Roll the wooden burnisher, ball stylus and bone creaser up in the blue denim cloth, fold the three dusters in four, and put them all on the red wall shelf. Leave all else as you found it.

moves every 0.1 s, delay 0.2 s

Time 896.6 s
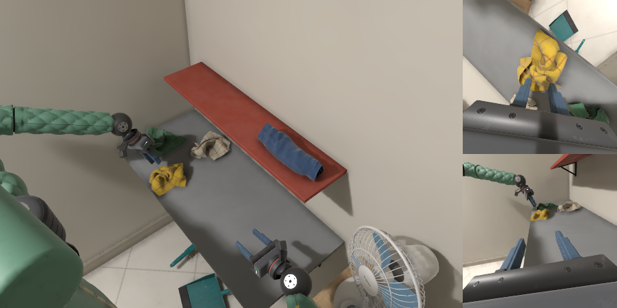C546 R508751401438517577578500563060e559752234 L419769496549587492429546553035e290671445

L502496493513514501500
L502496493513514501500
L502496493514515502500
L503496494513515502500
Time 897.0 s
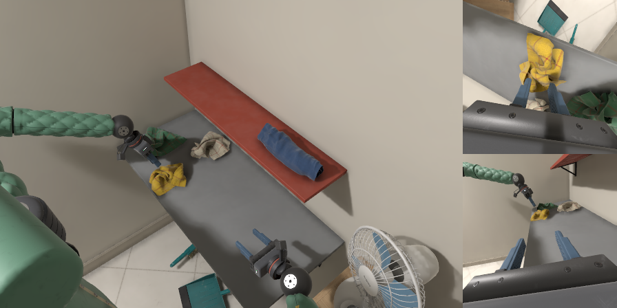C546 R508751401438517577578500563060e559752234 L420768494546589498441532574035e289671444

L503496493513515502500
L503496494513514502500
L502496493513514502500
L502496494513514502500e502500502
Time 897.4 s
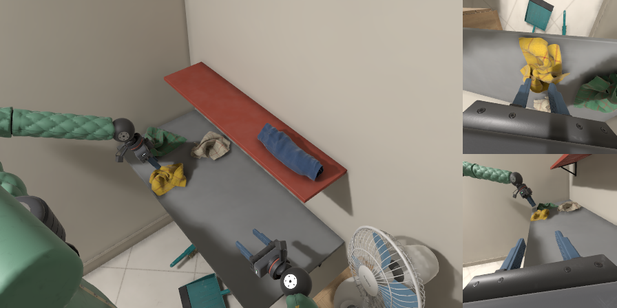C546 R508751401438517577578500563060e559752234 L421767492543590506459514590035e289670444

L503497493513515502500e502503502
L503498494513515502500
L503501494513514503500
L503502494513515503500
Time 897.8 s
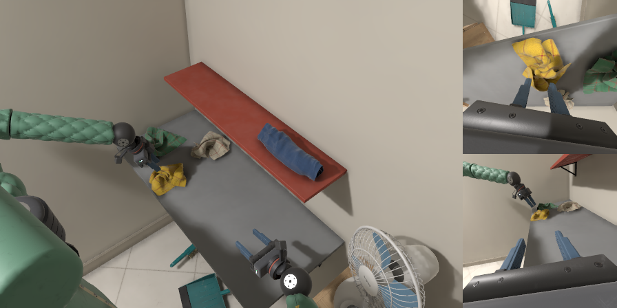C546 R508751401438517577578500563060e559752234 L422766490542590513479496598035e288670443

L503503494513515503500
L502503495512514503500
L503503494513514503500
L503503494513515503500
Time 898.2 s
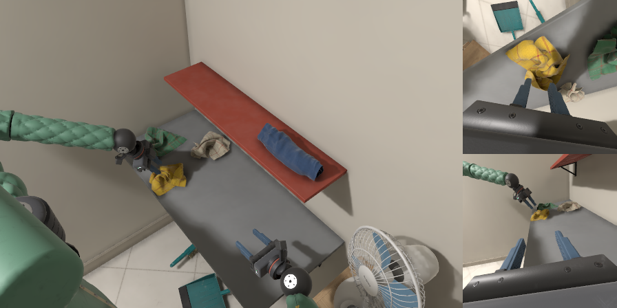C546 R508751401438517577578500563060e559752234 L424768488542588521500477597035e289670444

L503503494513515503500
L503503494513515504500
L503503494513515504500e505502505
L503503494513514503500
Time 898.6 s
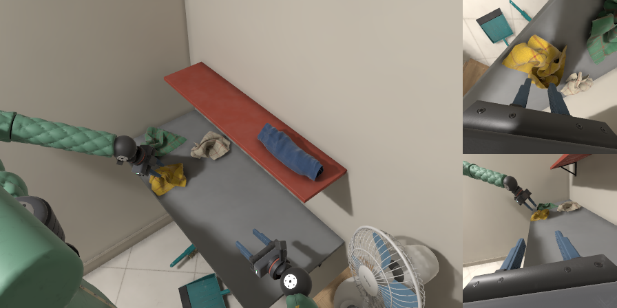C546 R508751401438517577578500563060e559752234 L425770486543586528522460589035e290669445

L503502495513514503500
L503503494513515503500
L504503494512514503500
L504504494513515503500
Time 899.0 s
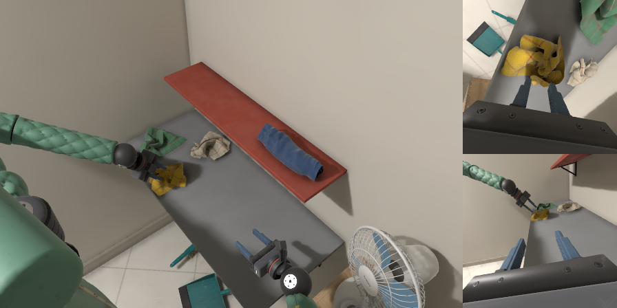C546 R508751401438517577578500563060e559752234 L426772484545583534542447573035e291669445

L504506496513514503500
L505507497514514503500
L506508497514514502500
L505509497514514502500
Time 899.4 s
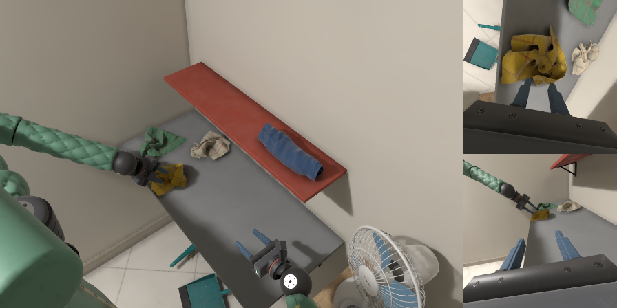C546 R508751401438517577578500563060e559752234 L428774483549578539558437552035e293669447

L505508498513512502500
L504507497511511501500
L503505498508508501500e510498510
L501502498505504501500e510497509
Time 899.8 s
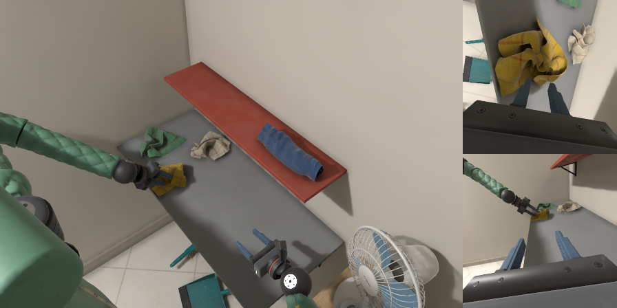C546 R508751401438517577578500563060e559752234 L431779482554572544568432527035e296670450

L501500498502502500500
hold
hold
hold
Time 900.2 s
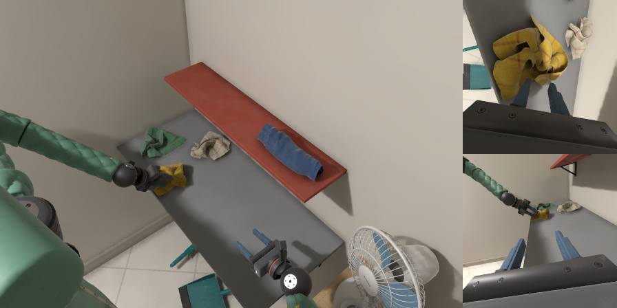C546 R508751401438517577578500563060e559752234 L432780482557569545570431519035e298669452

L500498499
hold
hold
L500498500
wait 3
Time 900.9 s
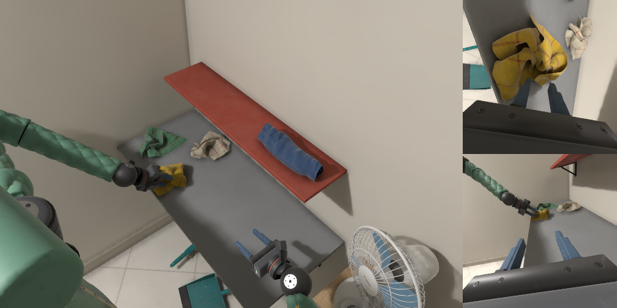C546 R508751401438517577578500563060e559752234 L432780482557569545570431519035e298669452

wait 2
L501500499
L502502499
L502503499
L502503500
L503503500
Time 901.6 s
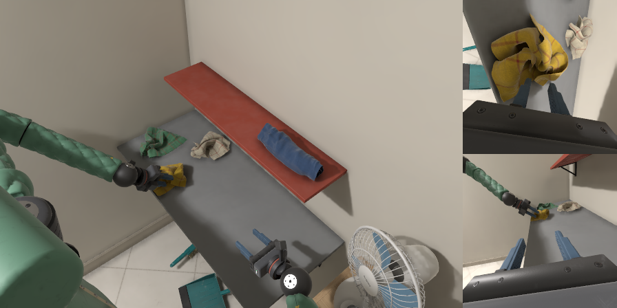C546 R508751401438517577578500563060e559752234 L432781482557569545570431519035e299669453

L503503500500499500500
L503503499
L503503500
L503503500
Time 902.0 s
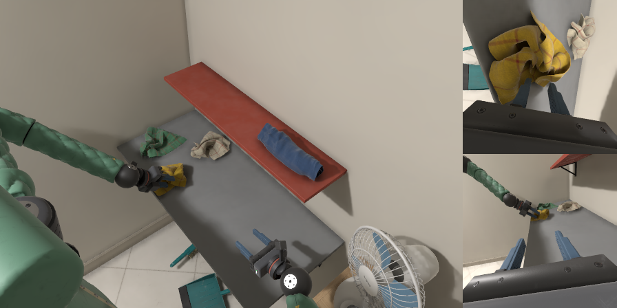C546 R508751401438517577578500563060e559752234 L433783483557569545570431519035e301670455

L503501500
L504500501
L505499501
L505499501
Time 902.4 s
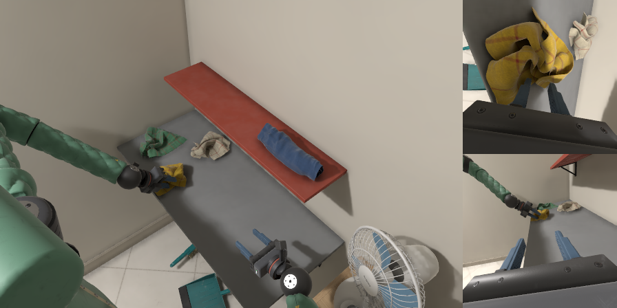C546 R508751401438517577578500563060e559752234 L435785483556569545570431519035e303670456

L504499501
L504498502
L504498501
L504498501
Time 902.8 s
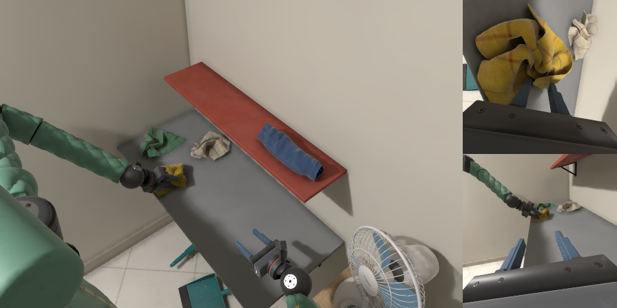C546 R508751401438517577578500563060e559752234 L437785484556569545570431519035e305670458

hold
hold
hold
hold
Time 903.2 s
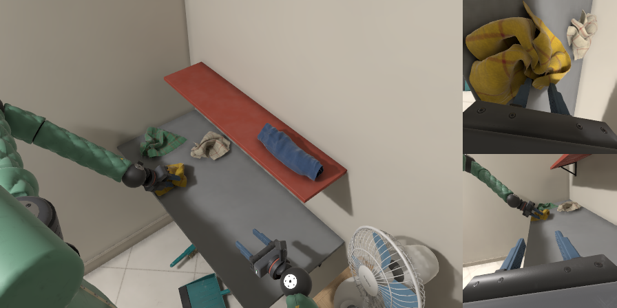C546 R508751401438517577578500563060e559752234 L438785486556569545570431519035e307671459

hold
L501498499
L501498499501500499500
L501496499501501498500
L501494499502501498500
L501493500502501497500
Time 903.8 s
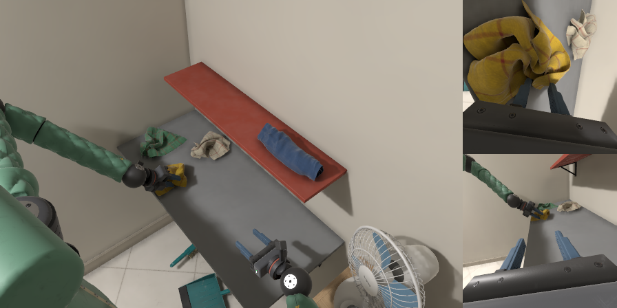C546 R508751401438517577578500563060e559752234 L439785485557568546569430519035e307671459

L501493500502501496500
L502494500502501496500
L502494500502501496500
L503494501502501496500
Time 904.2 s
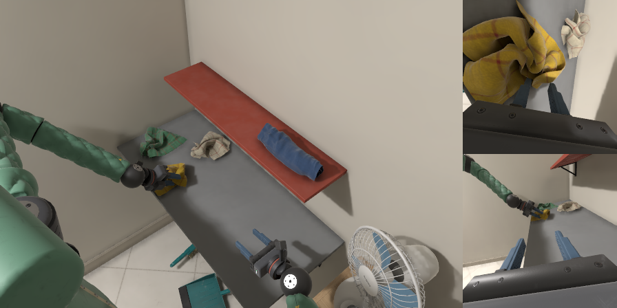C546 R508751401438517577578500563060e559752234 L439783486561565546566427516035e306671458

L503494502503501496500
L503494501503501496500
L503494501502501496500
L503495501501501496500
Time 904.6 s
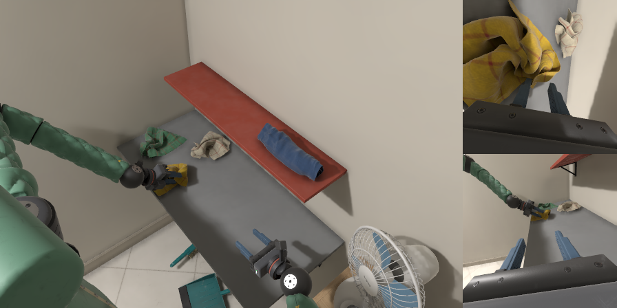C546 R508751401438517577578500563060e559752234 L441781487565560547562423512035e306671458

L503496502501501497500
L503498502
L503499502501500499500
L503499501
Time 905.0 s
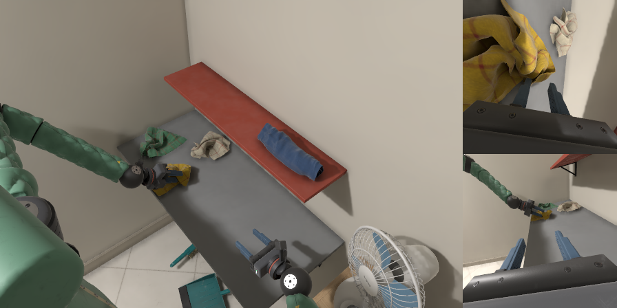C546 R508751401438517577578500563060e559752234 L442780488568555547558419510035e306671458

L503499501
hold
hold
L500498499
